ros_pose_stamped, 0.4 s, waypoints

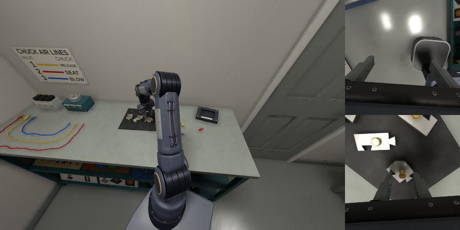R 405 -544 61, 0 0 -100, -32 -95 0, 40. L 354 416 254, 0 0 -100, 0 -100 0, 110. Base. Head -66 45. Camera 5 -75 657, 29 -65 -71, -91 -40 0
right_pose: {position: {x: 0.4049, y: -0.5442, z: 0.0615}, orientation: {x: 0.987, y: -0.160, z: 0.000, w: 0.001}}
right_gripper: {position: 0.0399}
left_pose: {position: {x: 0.3542, y: 0.4164, z: 0.2535}, orientation: {x: 1.000, y: 0.000, z: -0.001, w: 0.000}}
left_gripper: {position: 0.1100}
base: {forward: 0.0000, left: 0.0000, turn_left: 0.000}
head: {pan: -1.154, tilt: 0.782}

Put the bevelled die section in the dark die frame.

right_pose: {position: {x: 0.4049, y: -0.5441, z: 0.0390}, orientation: {x: 0.987, y: -0.160, z: 0.000, w: 0.001}}
left_pose: {position: {x: 0.3542, y: 0.4163, z: 0.2536}, orientation: {x: 1.000, y: 0.000, z: -0.001, w: 0.000}}
head: {pan: -1.152, tilt: 0.782}
